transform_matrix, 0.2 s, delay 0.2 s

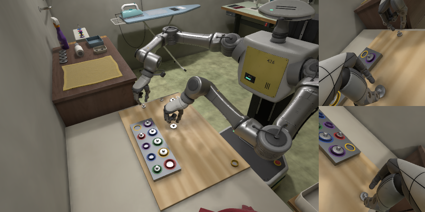R 653 -330 56, 0 0 -100, 100 9 0, 11, tips 15 31 134, 17 70 135, 7 47 80, -11 43 72. L 609 -96 57, -1 0 -100, -86 50 0, 11, tips 15 -31 134, 17 -69 136, 7 -47 80, -11 -43 71. Base. Camera 1003 483 713, -38 -68 -62, -84 53 -7
right matrix: -0.090 0.996 -0.003 0.653 0.996 0.090 -0.001 -0.330 -0.001 -0.004 -1.000 0.056; gripper: 0.011; thumb: 0.015 0.031 0.134; index: 0.017 0.070 0.135; middle: 0.007 0.047 0.080; ring: -0.011 0.043 0.072
left matrix: -0.505 -0.863 -0.005 0.609 -0.863 0.505 -0.004 -0.096 0.006 0.003 -1.000 0.057; gripper: 0.011; thumb: 0.015 -0.031 0.134; index: 0.017 -0.069 0.136; middle: 0.007 -0.047 0.080; ring: -0.011 -0.043 0.071
base: 0.000 0.000 0.000

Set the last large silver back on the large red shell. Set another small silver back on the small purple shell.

right matrix: -0.092 0.996 -0.002 0.653 0.996 0.092 -0.005 -0.330 -0.005 -0.003 -1.000 0.037; gripper: 0.004; thumb: 0.016 0.036 0.134; index: 0.017 0.065 0.135; middle: 0.006 0.047 0.080; ring: -0.011 0.043 0.071
left matrix: -0.505 -0.863 -0.007 0.609 -0.863 0.505 -0.005 -0.096 0.008 0.003 -1.000 0.037; gripper: 0.003; thumb: 0.016 -0.036 0.134; index: 0.017 -0.063 0.136; middle: 0.007 -0.047 0.081; ring: -0.011 -0.043 0.072
